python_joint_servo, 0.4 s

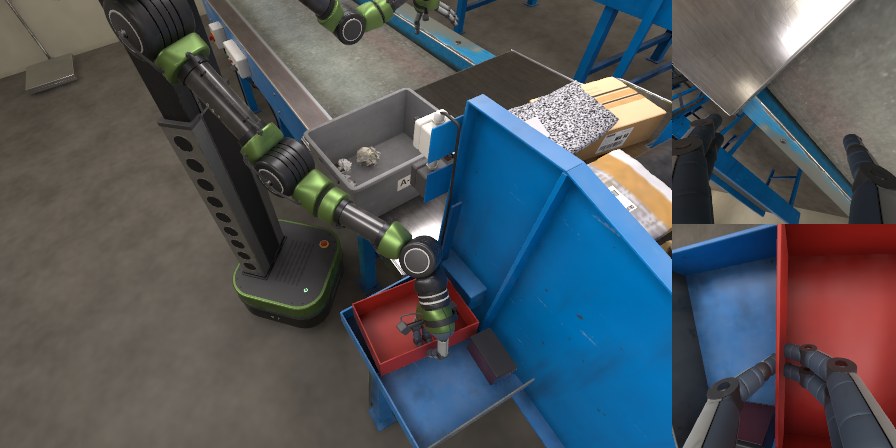R joints 18 40 44 140 46 43, 708 -510 49, 0 -24 -97, -70 70 -18, 0, tips 0 -9 146, 12 6 145, -12 4 144. L joints 41 36 75 -29 -112 -45, 532 686 179, 33 34 -88, -94 6 -33, 126, tips 0 75 145, 12 -74 147, -12 -74 147. Torso joints 769. Camera 677 -814 888, -26 55 -79, 95 30 -10
right.servo_j([0.313, 0.693, 0.763, 2.443, 0.808, 0.749])
right.gripper.move(0.000)
right.move_thumb(0.000, -0.009, 0.146)
right.move_index(0.012, 0.006, 0.145)
right.move_middle(-0.012, 0.004, 0.144)
left.servo_j([0.717, 0.624, 1.311, -0.514, -1.954, -0.784])
left.gripper.move(0.126)
left.move_thumb(0.000, 0.075, 0.145)
left.move_index(0.012, -0.074, 0.147)
left.move_middle(-0.012, -0.074, 0.147)
torso.move(0.769)

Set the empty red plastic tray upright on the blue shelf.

right.servo_j([0.314, 0.710, 0.688, 2.408, 0.760, 0.802])
right.move_thumb(0.000, 0.017, 0.132)
right.move_index(0.012, -0.015, 0.133)
right.move_middle(-0.012, -0.018, 0.130)
